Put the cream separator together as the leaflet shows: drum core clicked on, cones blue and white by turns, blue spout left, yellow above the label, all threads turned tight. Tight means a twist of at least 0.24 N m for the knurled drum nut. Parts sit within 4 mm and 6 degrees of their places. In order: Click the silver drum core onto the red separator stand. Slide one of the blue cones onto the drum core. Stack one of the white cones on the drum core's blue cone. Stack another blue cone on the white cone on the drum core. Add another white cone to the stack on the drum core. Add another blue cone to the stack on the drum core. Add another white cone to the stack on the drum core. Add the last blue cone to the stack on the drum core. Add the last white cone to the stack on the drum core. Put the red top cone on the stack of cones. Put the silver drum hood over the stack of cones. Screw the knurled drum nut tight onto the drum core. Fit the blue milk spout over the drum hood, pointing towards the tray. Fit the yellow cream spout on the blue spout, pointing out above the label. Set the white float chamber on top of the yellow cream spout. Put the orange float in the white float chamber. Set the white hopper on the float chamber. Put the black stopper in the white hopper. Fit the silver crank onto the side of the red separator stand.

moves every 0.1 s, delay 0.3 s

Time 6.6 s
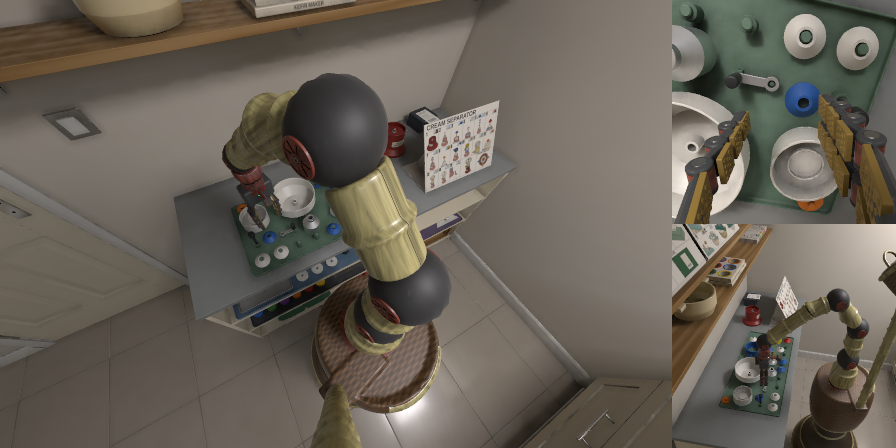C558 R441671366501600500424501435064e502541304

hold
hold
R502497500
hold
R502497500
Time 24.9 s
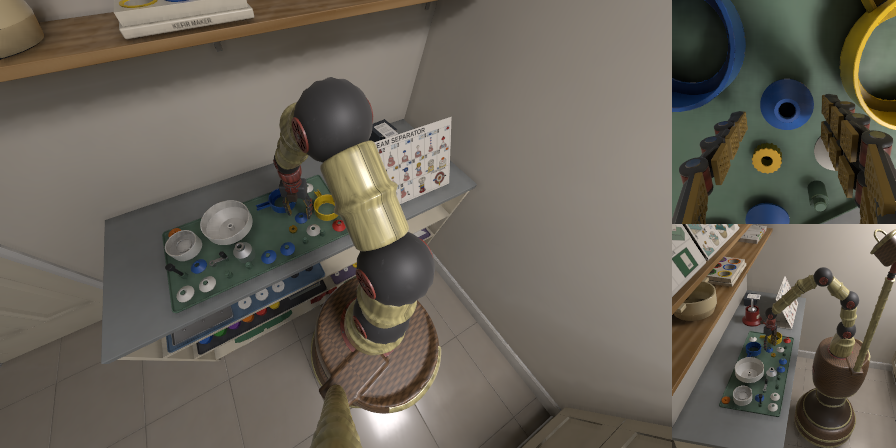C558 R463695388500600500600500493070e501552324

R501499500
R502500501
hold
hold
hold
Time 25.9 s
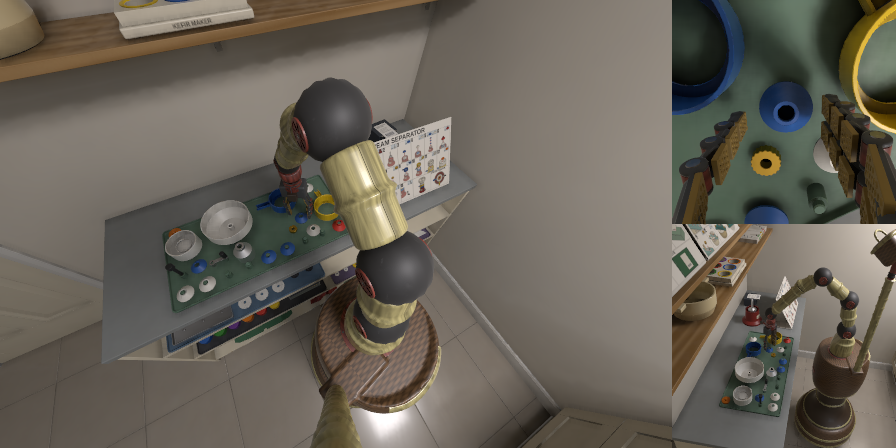C558 R464696389500600500600500493070e501552325

R501509499
hold
hold
hold
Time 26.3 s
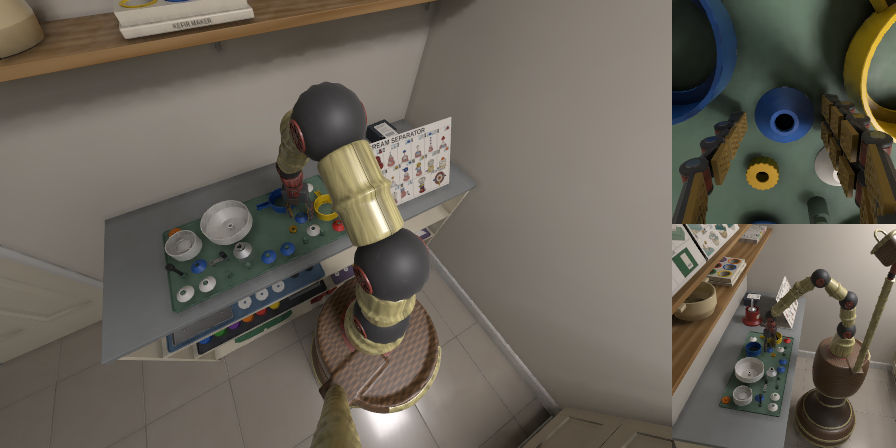C558 R464702389500600500600500493070e499555328

R500500500500499500490
R500500500500499500490
R500499499500500500490
hold
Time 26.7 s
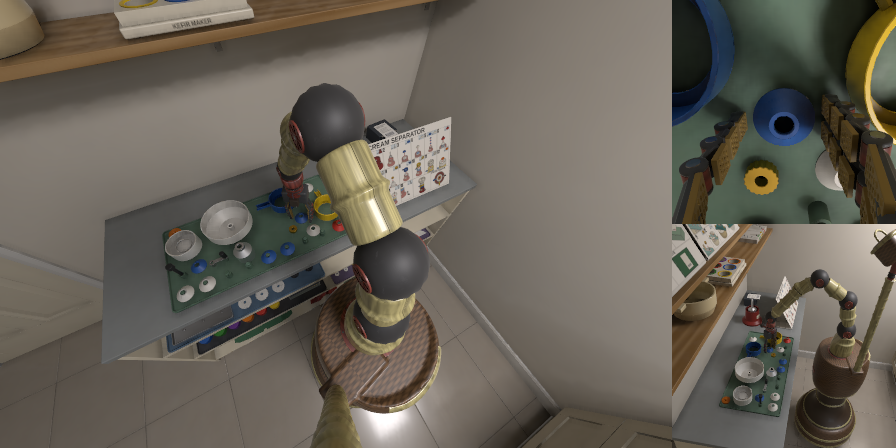C558 R464703389500600500600500493070e499555328

hold
hold
R501500500500500500486
hold
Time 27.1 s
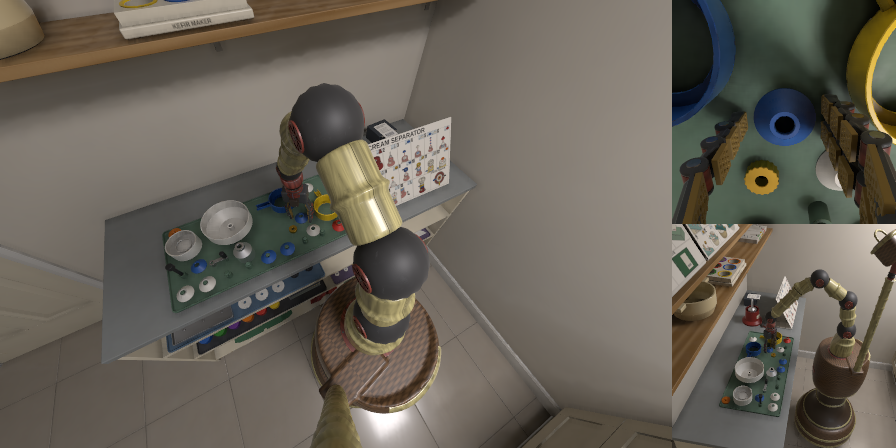C558 R464703389500600500600500493067e499555328

hold
hold
hold
hold
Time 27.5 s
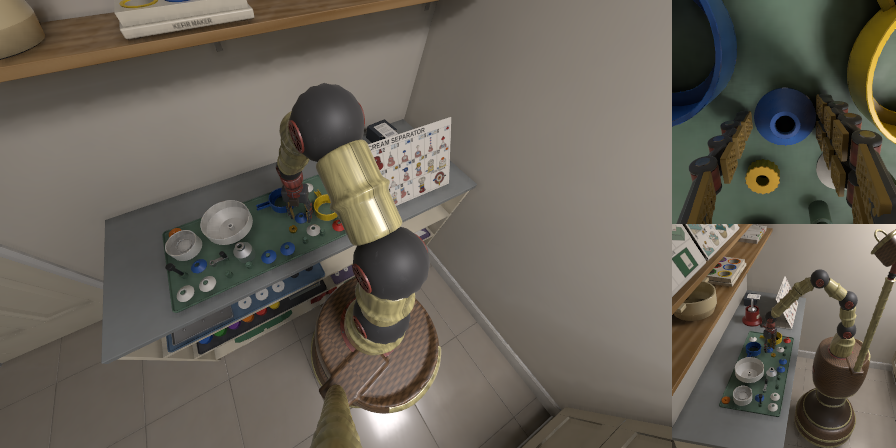C558 R464703389500600500600500493060e499555329

hold
R502501499500500500493
R502501499500500500504
hold
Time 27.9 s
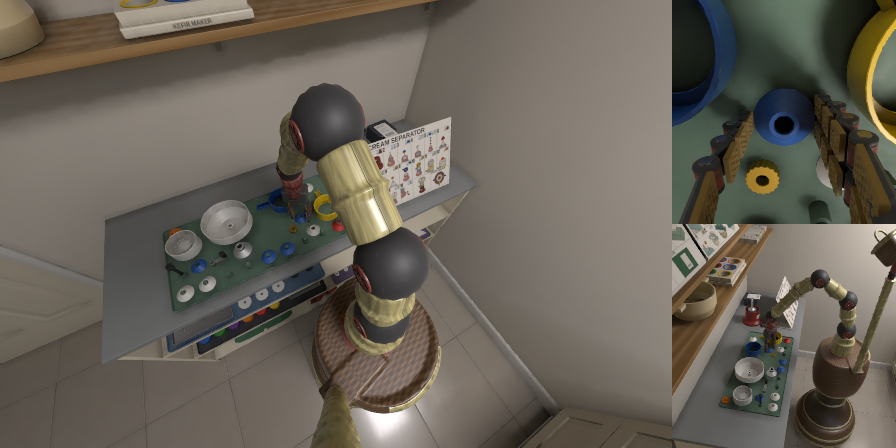C558 R464703389500600500600500493057e499555329

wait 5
R502492500
R502482501500502500500
R505467507500506500500
R510458514500510500500
R514455524500512500500
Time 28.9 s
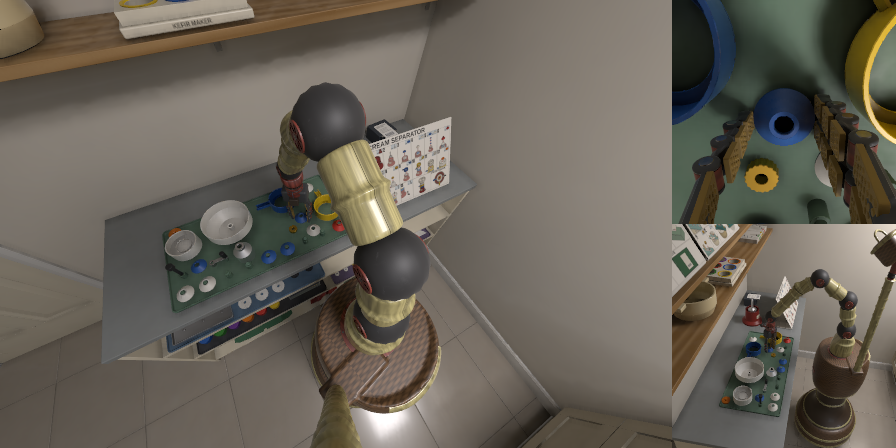C558 R464701389500600500600500493056e499555328

R518458530500512500500
R521462535500512500500
R523465537500513499500
R524467539500513499500
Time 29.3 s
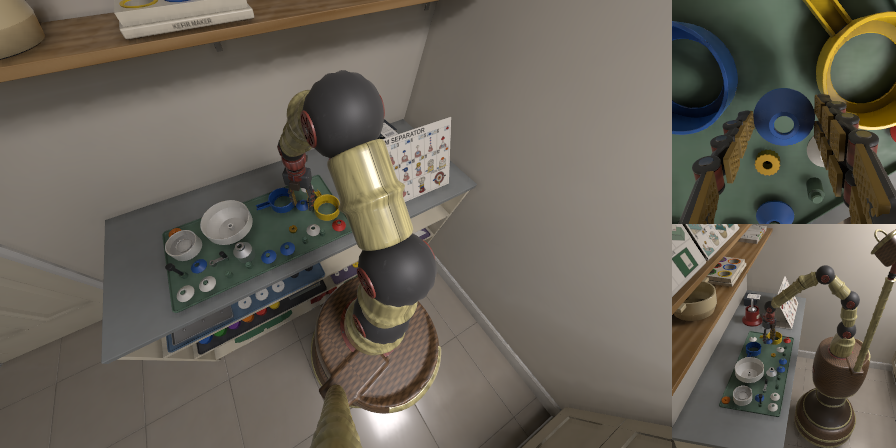C558 R468685396499600500598501479056e504549324

R524469540500512499500
R524472541500512500500
R525474541500512500500
R525475542501512499500
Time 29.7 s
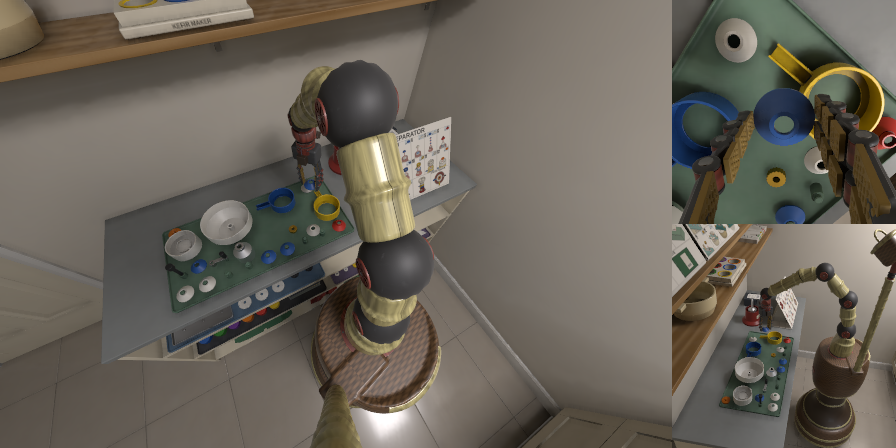C558 R478671412500600500592500461056e509548326

R526476542501513499500
R526478542501513499500
R526479542501513500500
R526481543501513500500
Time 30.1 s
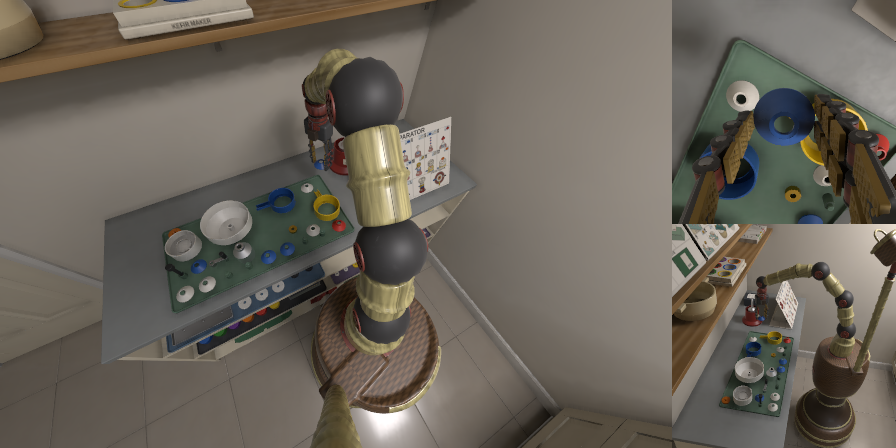C558 R488661429500600499584500446056e512550334

R525482543501513500500
R526483544501513499500
R526485544501514499500
R525489543501515500500
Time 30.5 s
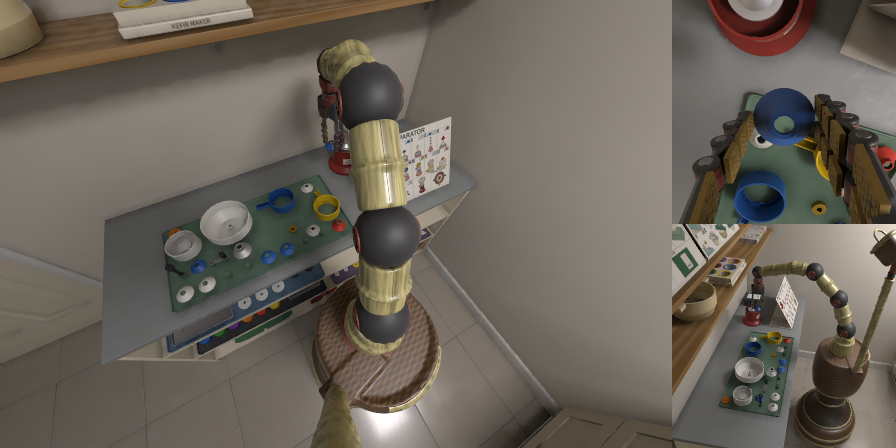C558 R499653448499600499572500431056e516556345

R523494539501516500500
R517500528501514500500
R510504516501510500500
R503508506501506499500
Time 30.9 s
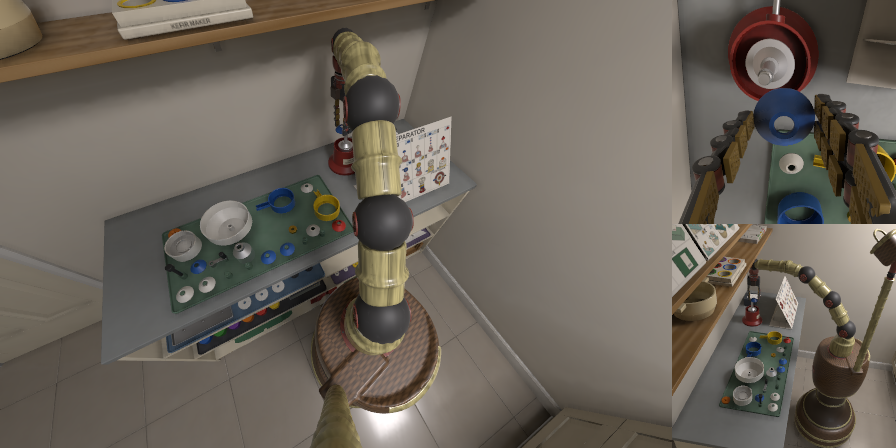C558 R510648466500600499556500417056e519568360

R500511500501503499500
R499515498
R500514499
R501508499
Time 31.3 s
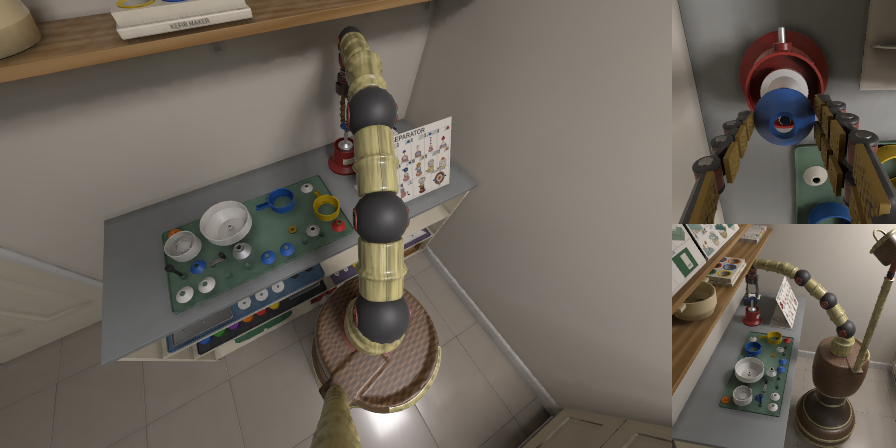C558 R514650472500600500545500410056e521576367

hold
hold
hold
hold
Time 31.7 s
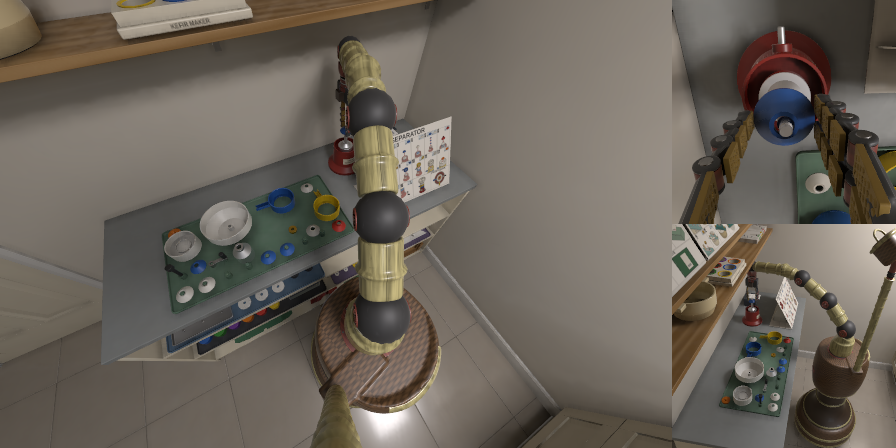C558 R514656472500600500544500410056e521577368

R499498498
R499498497
hold
hold
hold
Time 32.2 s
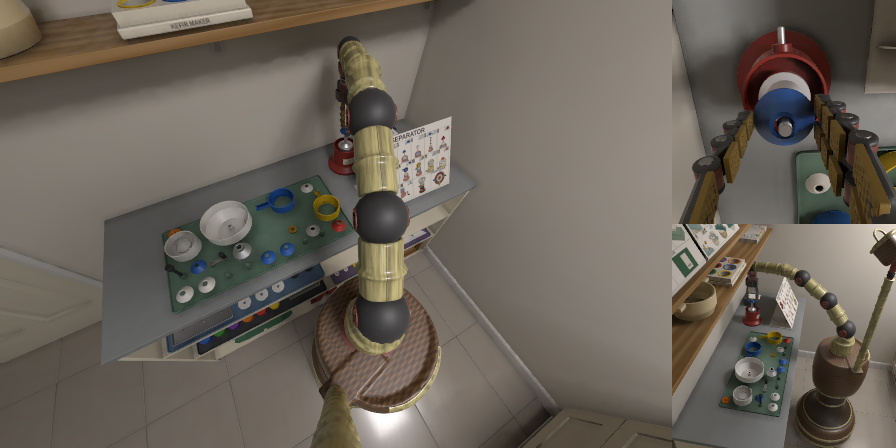C558 R514656472500600500544500410056e521577367

R499499498500501500500
R499501497
R499503497
R499503498
R500501498
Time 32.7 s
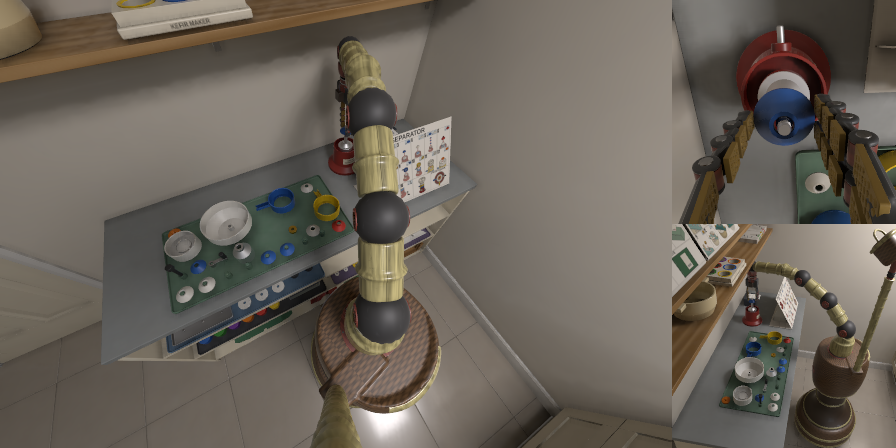C558 R514656472500600500544500410056e521577367

R500499498
hold
hold
R500505498
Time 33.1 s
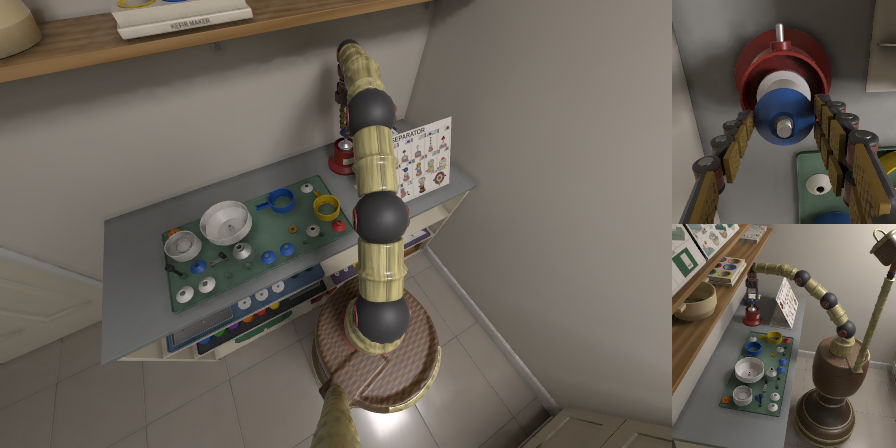C558 R513658472500600500544500410056e521577367

R500512499
R500520499501500501500
R500522499
R500521498
R500517498
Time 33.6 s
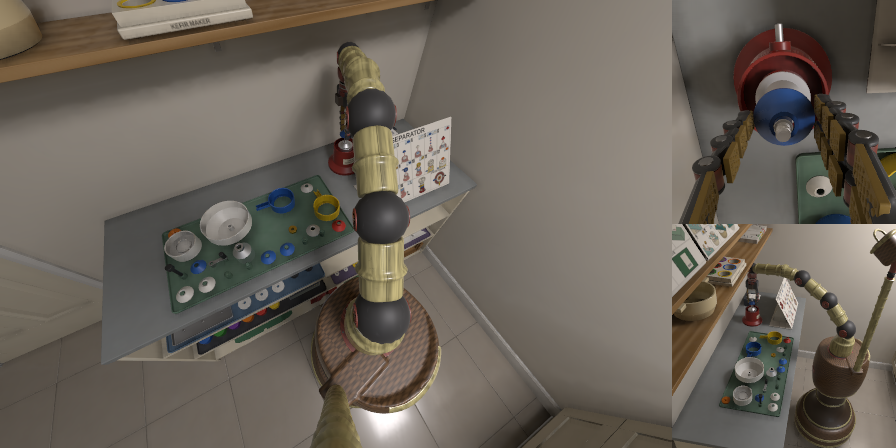C558 R513660472500600500544500410056e521578368

R500512498
R500510497500500499513
R500504498
R500500498500500500500
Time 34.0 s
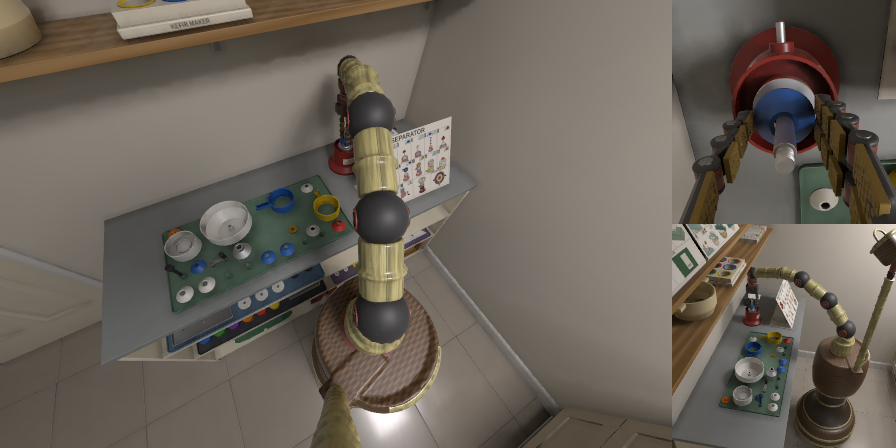C558 R513669472499600501544501410056e521580368

hold
hold
hold
hold
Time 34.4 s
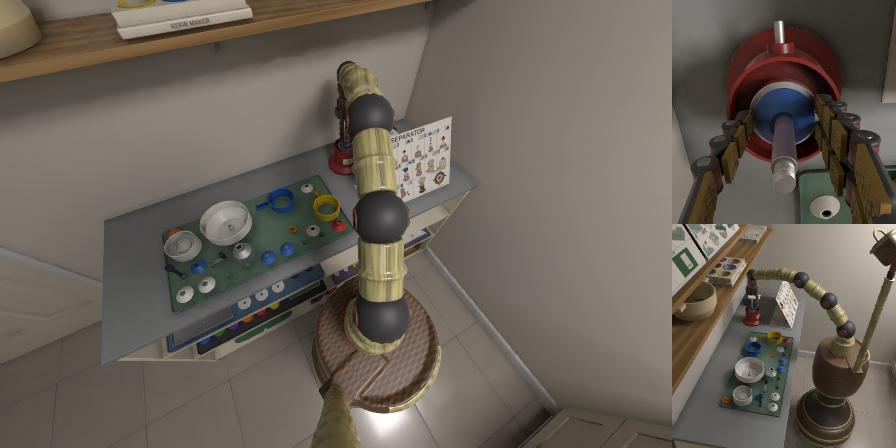C558 R514673472500600500544500410061e521581369

hold
R500490498
R500482498
R500477498500501500500
R499480497500503500500
